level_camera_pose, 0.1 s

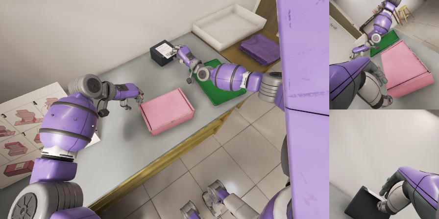R 21 570 666, -52 56 65, -35 -83 43, 14, tips 15 33 124, 21 61 126, 4 62 126, -12 61 122. L -157 521 322, -4 100 5, -82 0 -58, 31, tips 15 -24 125, 21 -70 125, 4 -70 125, -12 -71 122. Base. Camera 1453, -5 87 49, 100 6 0
R505643416448556565465417543014t500500500i500500500m500500500r500500500 L461630331496600505418500442031t500500500i500500500m500500500r500500500 B500500500

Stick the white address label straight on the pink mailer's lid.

R502643420448556565465417543012t500502499i500498500m500498500r500498500
